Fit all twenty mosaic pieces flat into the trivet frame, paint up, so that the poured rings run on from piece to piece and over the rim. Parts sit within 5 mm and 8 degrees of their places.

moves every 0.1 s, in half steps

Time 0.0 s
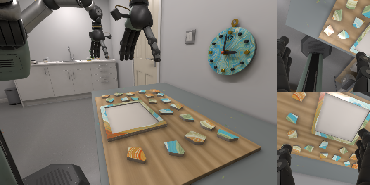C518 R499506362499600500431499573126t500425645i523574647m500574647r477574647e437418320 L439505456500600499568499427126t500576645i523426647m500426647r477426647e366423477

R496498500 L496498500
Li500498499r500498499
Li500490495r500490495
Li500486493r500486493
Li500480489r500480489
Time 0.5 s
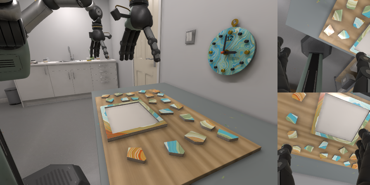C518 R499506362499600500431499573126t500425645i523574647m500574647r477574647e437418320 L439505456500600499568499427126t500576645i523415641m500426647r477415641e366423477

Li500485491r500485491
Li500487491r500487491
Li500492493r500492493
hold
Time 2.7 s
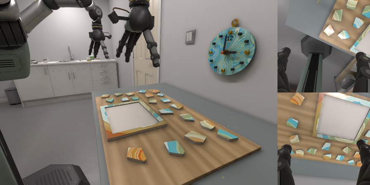C518 R499509356498600506439494579126t500424645i523602629m500574647r477602629e436422312 L439505456500600499568499427126t500576645i523398629m500426647r477398629e366423477

R491522472508518504500
R489528473510518505500
R489534475512520505500
R487540479512520507500
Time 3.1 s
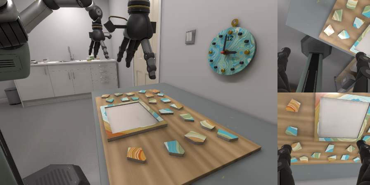C518 R498515351496599514451486586126t500424645i523602629m500574647r477602629e435429303 L439505456500600499568499427126t500576645i523398629m500426647r477398629e366423477

R483546485512520509500e504554460
R482550493512520509500e506560460
R480556503515518511500e508564464
R477558513515516513500e512568469
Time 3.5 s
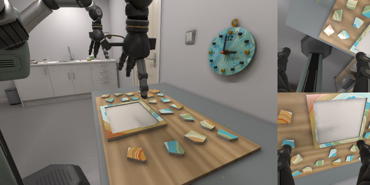C518 R494526350491596525466473590126t500424645i523602629m500574647r477602629e435442295 L439505456500600499568499427126t500576645i523398629m500426647r477398629e366423477

R475560523513516513500e517574473
R474560535513514515500e523578481
R470560546513510515500e525578489
R469558556511508515500e528574497
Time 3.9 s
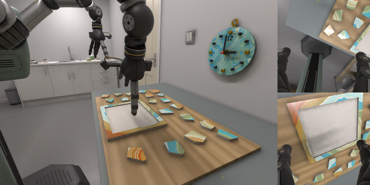C518 R489540358483592536479461590126t500424645i523602629m500574647r477602629e439458290 L439505456500600499568499427126t500576645i523398629m500426647r477398629e366423478

R467552568509506516500e534572506
R466546576509502516500e541572520
R466540582507498514500e543564524
R466534586505498512500e546558534
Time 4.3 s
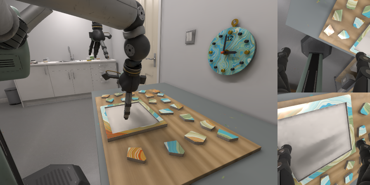C518 R482550374474587541485454587126t500424645i523602629m500574647r477602629e447473293 L439505456500600499568499427126t500576645i523398629m500426647r477398629e366423478

R464528588503496512500e548548542
R462520588500492508500
R462516582496492506500
R464508580494490504500e549522558
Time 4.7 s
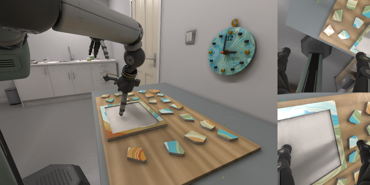C518 R474556393466585540484453587126t500424645i523602629m500574647r477602629e457481303 L439505456500600499568499427126t500576645i523398629m500426647r477398629e366423478

R468502574494490500500e545506560 Le506502498
R473496567492490496500e543496562
R475494557490490495500e539490562
R479492551488490493500e535480562 Le504502498
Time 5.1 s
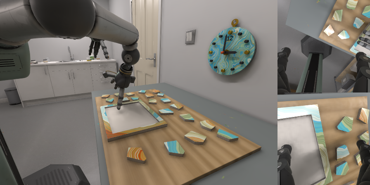C518 R468556407464588531477459588126t500424645i523602629m500574647r477602629e466481316 L439505456500600499568500427126t500576645i523398629m500426647r477398629e366422478

R484490543487492489500e531472559
R490488535487494487500e523466557
R495486528487494487500e521462553
R499484522487496485500e517460549
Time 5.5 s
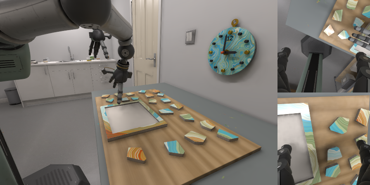C518 R467554415471594520468471590126t500424645i523602629m500574647r477602629e471474328 L439505456500600499568500427126t500576645i523398629m500426647r477398629e366423477

R505484516487498483500e511456550
R509482512487498483500e508456542
R510480507489498483500e504458538
R512482503489500485500e502460532
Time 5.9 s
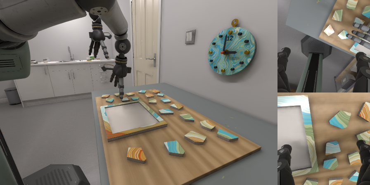C518 R469550417483598511464484592126t500424645i523602629m500574647r477602629e473464337 L439505456500600499568500427126t500576645i523398629m500426647r477398629e366423478

R514482501489500485500e500460532
R514482499491500484500e495458528
R514482499493502486500e495464522
R512484497493502488500e497476518
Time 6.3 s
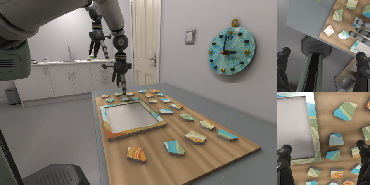C518 R473547417494600504464494593126t500424645i523602629m500574647r477602629e472456342 L439505456500600499568499427126t500576645i523398629m500426647r477398629e366423478

R510486497494502490500e497478516
R508488498496500492500e497482512
R504490498498500494500e497486510
R500494498
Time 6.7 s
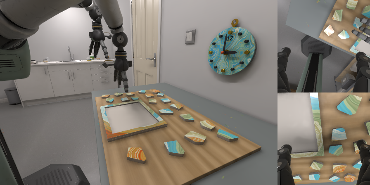C518 R476545416500600501464499593126t500424645i523602629m500574647r477602629e471452344 L439505456500600499568499427126t500576645i523398629m500426647r477398629e366423477

R498496500
hold
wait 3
R496496500
R494496500
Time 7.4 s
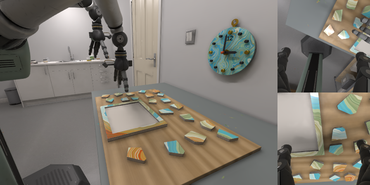C518 R476545416501600501464499593126t500424645i523602629m500574647r477602629e471452344 L439505456500600499568499427126t500576645i523398629m500426647r477398629e366423477

hold
hold
hold
B501498498
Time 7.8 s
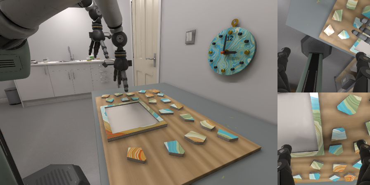C518 R476544416501600501464499593126t500424645i523602629m500574647r477602629e471452344 L439505456500600499568499427126t500576645i523398629m500426647r477398629e366423477

B503491493
B505481485
B508469476
R505502492500502500500 B510460468
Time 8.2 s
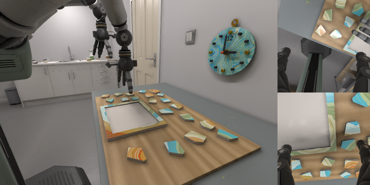C518 R485544404501600501469500595126t500424645i523602629m500574647r477602629e476452335 L451505445501600499564499423126t500576645i523398629m500426647r477398629e377423472

B512452462
B514445456
B515441454
B515440452
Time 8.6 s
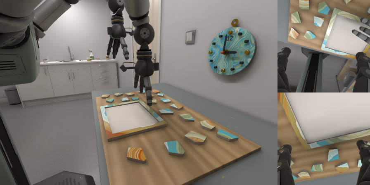C518 R507545370501600500483500599126t500424645i523602629m500574647r477602629e487451304 L478505415500600499554499416126t500576645i523398629m500426647r477398629e406423453

B514440452
B514442453
R494496502 B513446457
B512453462
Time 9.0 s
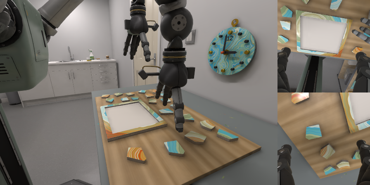C518 R523545331501600501497499600126t500424645i523602629m500574647r477602629e495451269 L502505380500600500541500409126t500576645i523398629m500426647r477398629e436423428

B510461468
B508470475
B505480484
B503491493
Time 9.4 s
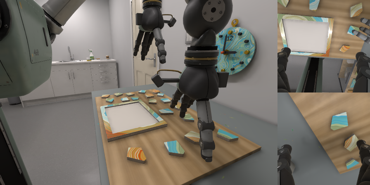C518 R529545313501600501503499600126t500424645i523602629m500574647r477602629e498451250 L511505363500600500535500406126t500576645i523398629m500426647r477398629e451423413

hold
hold
hold
hold
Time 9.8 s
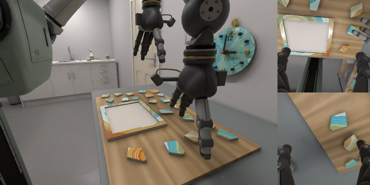C518 R529544314501600500503500600126t500424645i523602629m500574647r477602629e498451250 L510505365500600499535499406126t500576645i523398629m500426647r477398629e451423413

hold
hold
hold
hold
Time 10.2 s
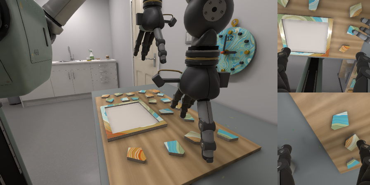C518 R529544313501600500503500600126t500424645i523602629m500574647r477602629e498451249 L511505364500600499535500406126t500576645i523398629m500426647r477398629e451423412

hold
hold
E513502
E540507
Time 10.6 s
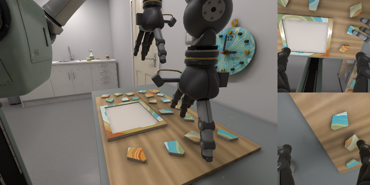C518 R529544314501600500503500600126t500424645i523602629m500574647r477602629e498451249 L511505364500600499535499406126t500576645i523398629m500426647r477398629e451423412

E575512
E605517
E623520
E625521
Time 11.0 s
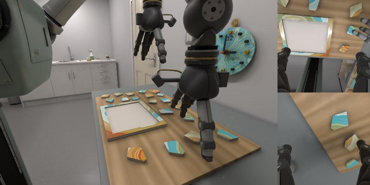C518 R529544314501600500503500600126t500424645i523602629m500574647r477602629e498451249 L511505364500600499535499406126t500576645i523398629m500426647r477398629e451423412

E609518
E579513
hold
hold
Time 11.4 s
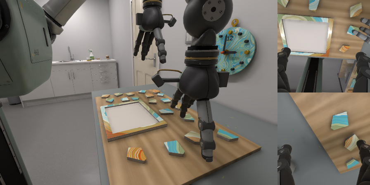C518 R529544314501600500503500600126t500424645i523602629m500574647r477602629e498451249 L511505364500600499535499406126t500576645i523398629m500426647r477398629e451423412

hold
hold
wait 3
R496500505t500503500m500497500 L497498503t500497500m500503500
R494506510t500507500m500494500 L497498507500502500500t500493500m500507500e497496497
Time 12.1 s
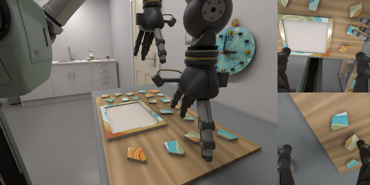C518 R529545314501600500503500600126t500425645i523602629m500573647r477602629e498451249 L511505364500600499535499406126t500575645i523398629m500427647r477398629e451423412

R489520524t500509500m500491500 L499498519500506500500t500491500m500509500e493494502
R483534539499498502500t500510500m500490500 L501500530500508500500t500490500m500510500e494496510
R480546548t500509500m500490500 L503504542500512500500t500491500m500510500
R479554550t500508499m500490499 L505510555500516500500t500492500m500510500
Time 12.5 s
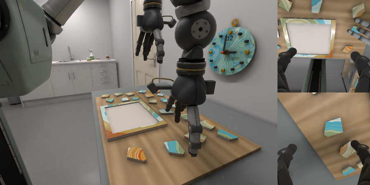C518 R526552321500600500502500600106t500437646i523602629m500560647r477602629e502453256 L511505370500600500529500404106t500563646i523398629m500439647r477398629e450422415

R481556540500498500500t500506499m500489499 L505524564500520500500t500494500m500511500
R487552527t500506500m500489500 L506540573500522500500t500494499m500511499
R493538512t500507500m500489500 L507554576500524500500t500494499m500511500
R495524502500500500500t500508500m500489500 L507566576500524500500t500493499m500511500
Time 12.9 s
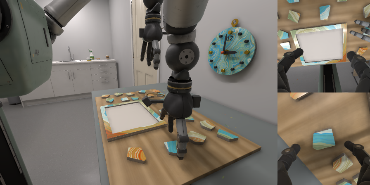C518 R523563327500600500501500600086t500444645i523602629m500547647r477602629e507459263 L514514385499600500513500401086t500556645i523398629m500453646r477398629e449424424

R497510501t500509500m500495500 L507574576500524500500t500492500m500505500
R497502501t500509500m500496500 L507582578500524500500t500491500m500505500
Rt500509500 L507586578501522498500t500491500m500503500
Rt500501500m500499500 L507588576499522497500t500491500m500503500e518552543
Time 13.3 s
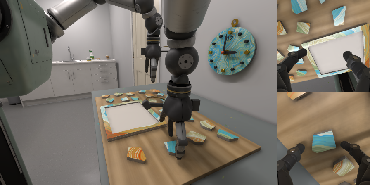C518 R523565327500600500501500600070t500453645i523602629m500541646r477602629e507459263 L516532402499600500495500400070t500547645i523398629m500460647r477398629e452432434

Rt500499500i500498502m500493500r500498502 L509588572501522498500t500501500i500501501m500505500r500501501e520568548
Ri500501500m500499500r500501500 L507586567500520500500t500501500i500503503m500507500r500503503e520568542
Rt500503499 L505580555500518500500t500498500i500499500m500499500r500499500e518568537
Rt500504500 L503570542501514498500t500496500m500498500e513558527
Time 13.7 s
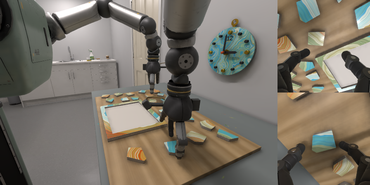C518 R523565327500600500501500600067t500453645i523603629m500538646r477603629e507459263 L518551416499600500480500402063t500545645i523399630m500465647r477399630e455445443

Rt500504500 L500562528501508498500t500496500m500497500
Rt500501500m500498500 L501550515501504498500t500499500m500502500
Rt500502500i500496503m500495500r500496503 L500536506t500498500m500499500
Rt500503500i500499500m500501500r500499500 L499522502t500498500i500498498r500498498
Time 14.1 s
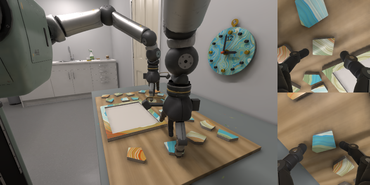C518 R523565327500600500501500600063t500456645i523602630m500537646r477602630e507459263 L518563420499600500476500403062t500542645i523399631m500463647r477399631e457453445

Ri500501499r500501499 L498510499
hold
Rt500501500
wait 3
L497496501
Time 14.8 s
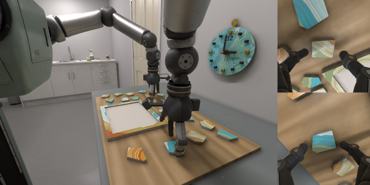C518 R523565327500600500501500600063t500459645i523603629m500539646r477603629e507459263 L518564420500600500476500403062t500541645i523399631m500462647r477399631e458454445

L496496500
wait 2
L497498501
hold
R497506501
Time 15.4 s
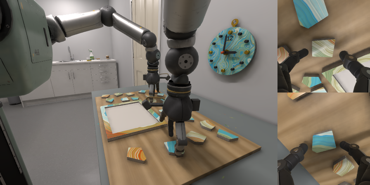C518 R523565327500600500501500600063t500459645i523603629m500539646r477603629e507459263 L518564420500600500476500403062t500541645i523399631m500462647r477399631e458454446

R497520501e505506508
R498524499
R498516499
R497508501
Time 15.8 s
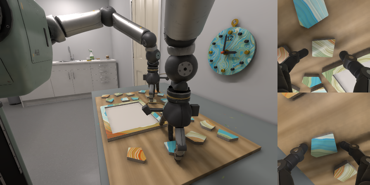C518 R523569327500600500501500600063t500459645i523603629m500539646r477603629e508461264 L518564420500600500476500403062t500541645i523399631m500462647r477399631e458454446

hold
hold
hold
R498498499t500503500m500497501
R497494501t500505500m500495501
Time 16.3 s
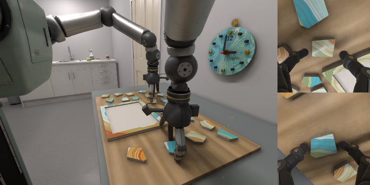C518 R523569328500600500501500600061t500460645i523603629m500538647r477603629e508461264 L518564420500600500476500403062t500541645i523399631m500462647r477399631e458454445

Rm500495500
Rt500505500m500495500
Rt500505500m500495500
Rt500505500m500495500
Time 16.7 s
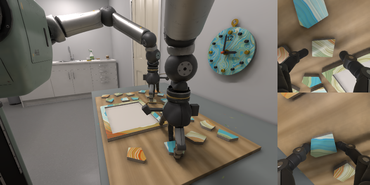C518 R523569328500600500501500600050t500465645i523603629m500532647r477603629e508461264 L518564420500600500476500403062t500541645i523399631m500462647r477399631e458454446

Rt500505500m500495500
Rt500501500m500499500
Rt500503499i500497503m500494499r500497503
R498496499i500494505r500494505
R498488499t500504499i500494505r500494505
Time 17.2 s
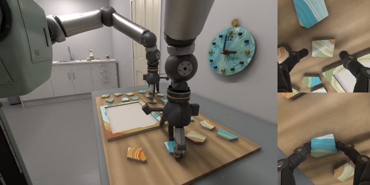C518 R523568327500600500501500600047t500466645i523599632m500531647r477599632e508461264 L518564420500600500476500403062t500541645i523399631m500462647r477399631e458454446

R496478500502500501500i500495504r500495504
R493466506i500495504m500494499r500495504
R487456512i500495503r500495503
R471456532500498500500
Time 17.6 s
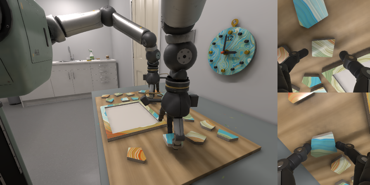C518 R521561329499600501501499600047t500466645i523593637m500530647r477593637e507458263 L518564420500600500476500403062t500541645i523399631m500462647r477399631e458454446

R452462552500496500500i500497502r500497502e507474539
R434476571500494500500e513478561
R422488586502494501500e518488576
R416496590502494501500e518496586
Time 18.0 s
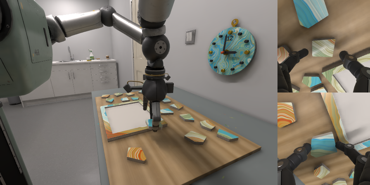C518 R507557345499600502497498600047t500466645i523591638m500530647r477591638e509454274 L518564420500600500476500403062t500541645i523399631m500462647r477399631e458454445

R416498592504492500500e513496595
R414500591504492500500
R416498590502492501500
R416498590502492501500
